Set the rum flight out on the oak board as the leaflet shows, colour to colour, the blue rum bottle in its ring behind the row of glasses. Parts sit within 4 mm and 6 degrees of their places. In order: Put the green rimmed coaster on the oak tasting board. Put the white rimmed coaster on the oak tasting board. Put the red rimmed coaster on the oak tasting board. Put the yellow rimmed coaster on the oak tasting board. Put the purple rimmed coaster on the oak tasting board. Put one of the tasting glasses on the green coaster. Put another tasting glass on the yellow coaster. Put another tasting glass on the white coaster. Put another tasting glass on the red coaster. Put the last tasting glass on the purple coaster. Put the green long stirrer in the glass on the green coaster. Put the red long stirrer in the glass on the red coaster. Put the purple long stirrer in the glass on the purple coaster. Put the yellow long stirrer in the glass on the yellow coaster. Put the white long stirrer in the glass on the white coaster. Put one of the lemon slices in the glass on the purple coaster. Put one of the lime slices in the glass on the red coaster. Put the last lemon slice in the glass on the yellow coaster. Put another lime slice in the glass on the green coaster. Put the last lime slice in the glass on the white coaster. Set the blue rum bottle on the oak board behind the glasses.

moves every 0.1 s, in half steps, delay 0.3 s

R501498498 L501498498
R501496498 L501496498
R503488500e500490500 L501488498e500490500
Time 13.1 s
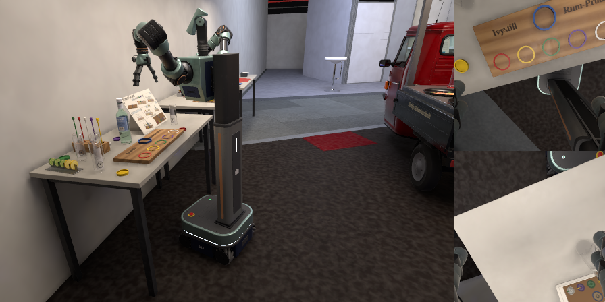C522 R435600806500600500448500415126t500425646i512574647m488574647e496491798 L386552642500600500552500585126t500575645i512426647m488426647e421494570

R503476500e502478501 L504478498e497480498
R501468498e499468502 L504468498e497470498
R501460498e498462499 L503460500e503458502
R501450498e502456497 L501452498e512448507
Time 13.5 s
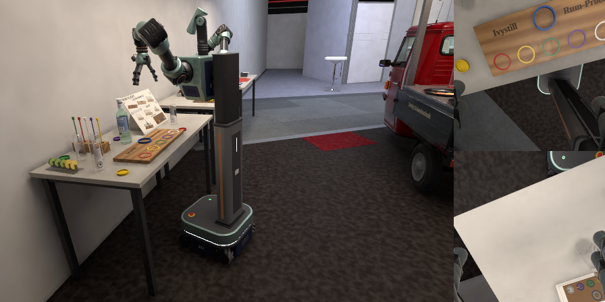C522 R435597806500600500448500415126t500425646i512574647m488574647e496489798 L386550642500600500552500585126t500575645i512426647m488426647e421492570

R503448500e505456497 L501448498e515446510
R503456500e501460498 L503454500e508454503
R503458500e500460500 L503458500e500458500
R501458498e500458500 L501460498e498460499
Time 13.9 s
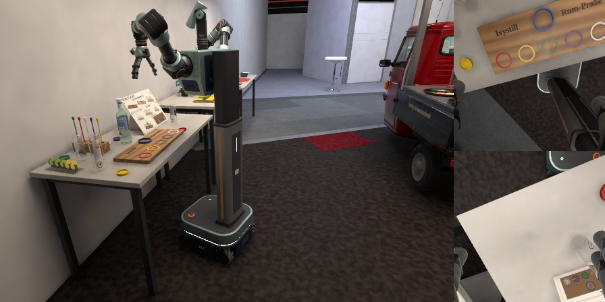C522 R435587806500600500448500415126t500425646i512574647m488574647e497480797 L386540642500600500552500585126t500575645i512426647m488426647e423482571

R501456498e500458500 L501458498e502458501
R501458498e499458502 L501458498e498460499
R501458498e499460502 L504458498e497460498
R502458497e500458500 L504458498e500458500
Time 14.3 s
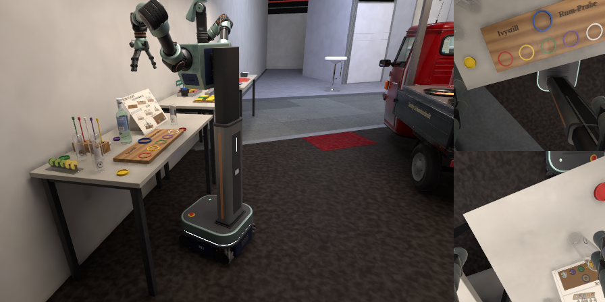C522 R435578806500600500448500415126t500425646i512574647m488574647e497471797 L386531642500600500552500585126t500575645i512426647m488426647e424472571

R501458498e498458499 L501460498e497460500
R503458500e500460500 L501458498e500458500
R503460500e499460502 L501460498e498460499
R501458498e499460502 L501458498e498460499
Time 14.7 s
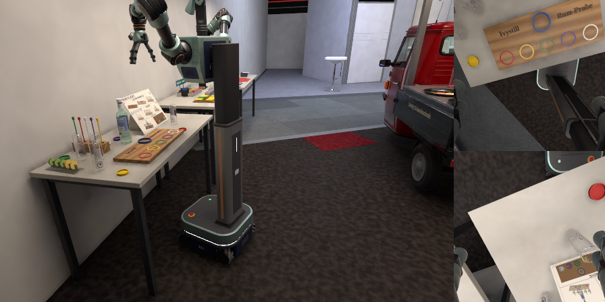C522 R435569806500600500448500415126t500425646i512574647m488574647e497462797 L387522642500600500552500585126t500575645i512426647m488426647e423464571

R501458498e498458499 L503458500e500458500
R501454498e500458500 L504456498e503456502
R504458498e500460500 L504458498e500460500
R503456500e500458500 L501456498e500458500
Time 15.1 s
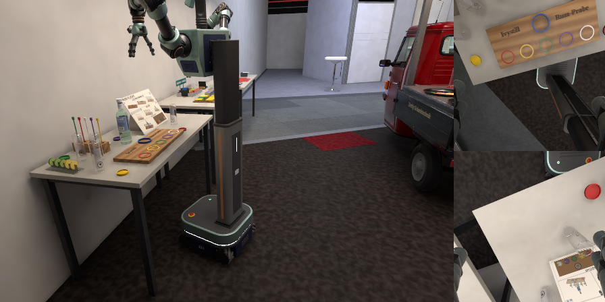C522 R435560806500600500448500415126t500425646i512574647m488574647e497453797 L386513642500600500552500585126t500575645i512426647m488426647e423455571

R501458498e497458500 L501458498e499458502
R501458498e497458500 L501460498e497460500
R501462498e497460500 L501464498e492464497
R501468498e495464503 L501468498e483472492
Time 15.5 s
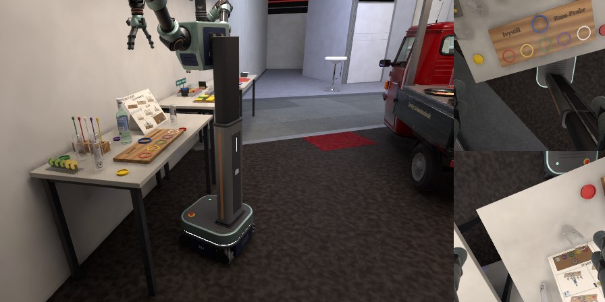C522 R435551806500600500448500415126t500425646i512574647m488574647e497444797 L386504642500600500552500585126t500575645i512426647m488426647e424446571

R501480498e495472503 L502478497e483482492
R502490497e498488503 Le492492497
Re500498500
R503496500
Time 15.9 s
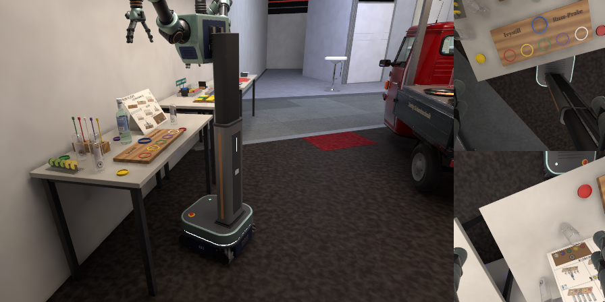C522 R435545806500600500448500415126t500425646i512574647m488574647e496436798 L386497642500600500552500585126t500575645i512426647m488426647e421440570

hold
hold
hold
hold
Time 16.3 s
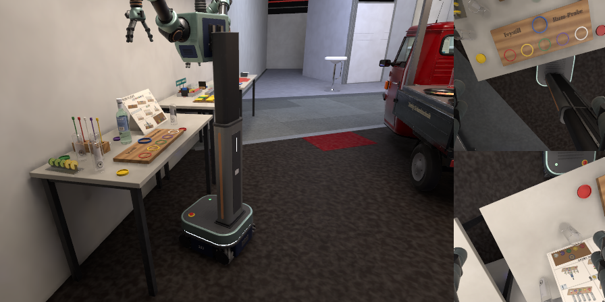C522 R435545806500600500448500415126t500425646i512574647m488574647e496436798 L386497642500600500552500585126t500575645i512426647m488426647e420440570

R499498494499502502500
R499496489496502502500
R497496485495504503500
R495496481492506504500
R493496477488506506500
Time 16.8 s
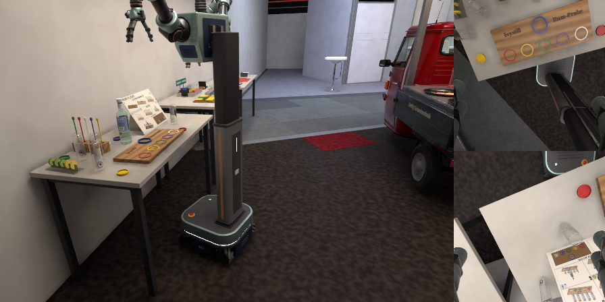C522 R434545806500600499447499415126t500425646i512574647m488574647e496436798 L386497642500600500552500585126t500575645i512426647m488426647e420440570

R490494474487508507500
R486492469485510509500 L503498500
R483490464483512509500
R480486461481514511500
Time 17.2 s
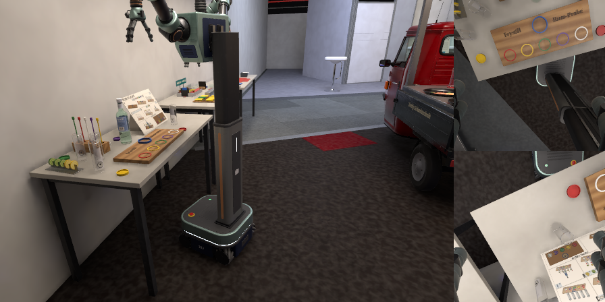C522 R432544802496600492444491417126t500425646i512574647m488574647e496436798 L386497642500600500552500585126t500575645i512426647m488426647e420440570

R477484462481514511500
R474482459479516511500
R471478459477520513500
R467474461476522514500
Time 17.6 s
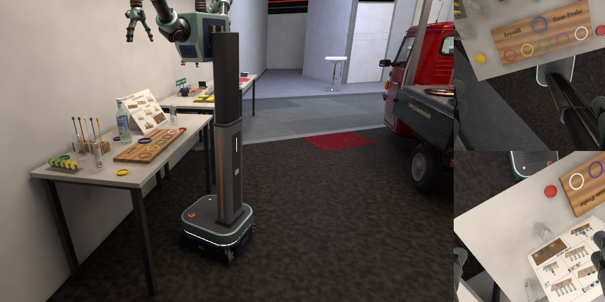C522 R428542794488597481438477425126t500425646i512574647m488574647e496435797 L386497642500600500552500585126t500575645i512426647m488426647e421439570

R464472464475522516500
R463470466475524516500
R462466468475526516500
R460464474475528516500
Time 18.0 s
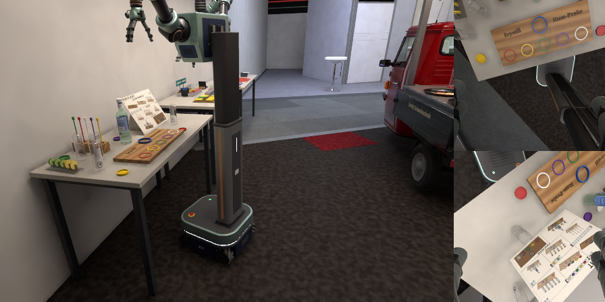C522 R420537785475591467430460441126t500425646i512574647m488574647e497434796 L386497642500600500552500585126t500575645i512426647m488426647e421439570

R459462478475530516500
R458460482476532514500
R457458490475534513500
R460460496475534513500
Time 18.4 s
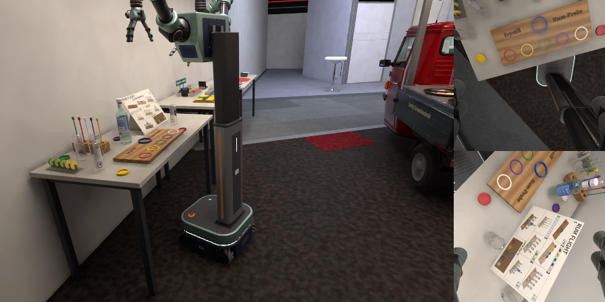C522 R411530779458580458426443464126t500425646i512574647m488574647e498434796 L386497642500600500552500585126t500575645i512426647m488426647e421439570

R462462500476536512500
R465462506477538510500
R467464513477538507500
R471468518475538506500
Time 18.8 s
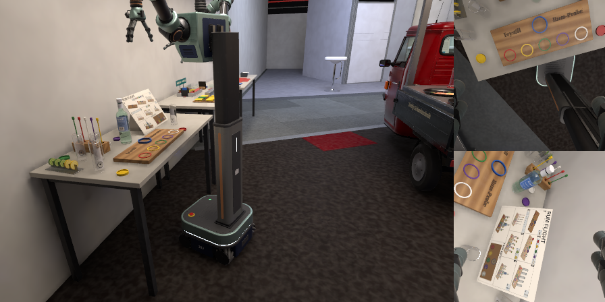C522 R401521777440568458427432495126t500425646i512574647m488574647e499433795 L386497642500600500552500585126t500575645i512426647m488426647e421439570

R477474520476538504500
R480476522478540503500
R486480525479538501500
R490484525478536498500
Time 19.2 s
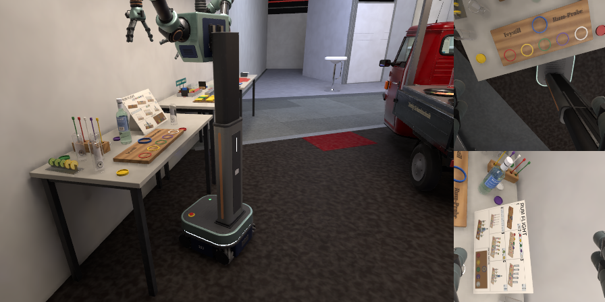C522 R393514780426558466433431528126t500425646i512574647m488574647e500433794 L386497642500600500552500585126t500575645i512426647m488426647e421439570

R496488525477536497500
R500494523477536494500
R504498521477534494500
R507500521478532493500
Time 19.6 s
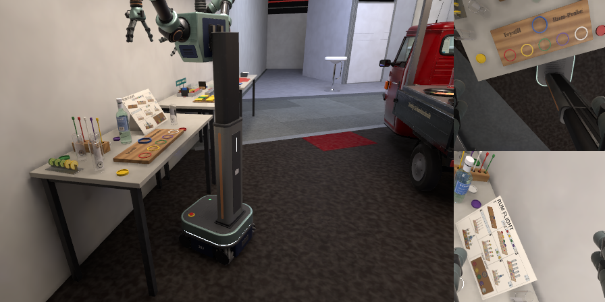C522 R389510786418554479445438556126t500425646i512574647m488574647e502432793 L386497642500600500552500585126t500575645i512426647m488426647e421439570

R509502517477530490500
R511504511477528490500
R512506507477526490500
R513508505480524490500
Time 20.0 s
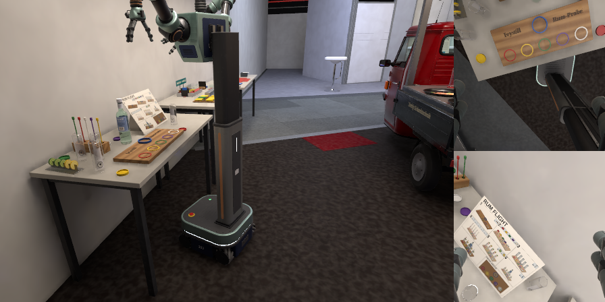C522 R390510791417556490459453578126t500425646i512574647m488574647e503432793 L386497642500600500552500585126t500575645i512426647m488426647e421439570

R516508502480522490500
R516508500480520490500
R515508497482516491500
R517508495482514491500
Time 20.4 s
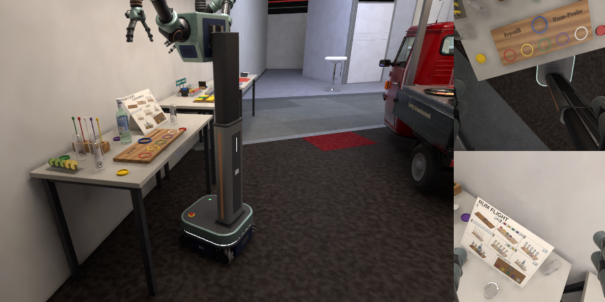C522 R392513793421561496472470591126t500425646i512574647m488574647e504431792 L386497642500600500552500585126t500575645i512426647m488426647e421439570

R515506494483512492500
R513506493485510490500
R512506491486510492500
R512504491488508493500
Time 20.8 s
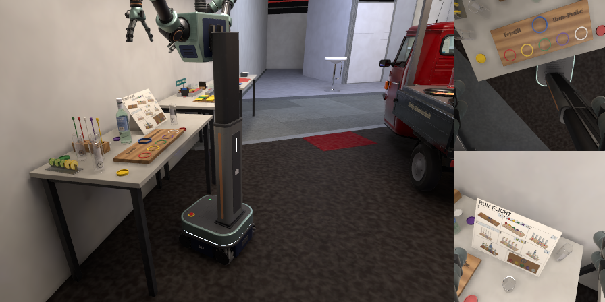C522 R395515793425566497483485597126t500425646i512574647m488574647e505432793 L386497642500600500552500585126t500575645i512426647m488426647e421439570

R509502492489508494500
R508502493492506497500
R508502493494504498500
hold
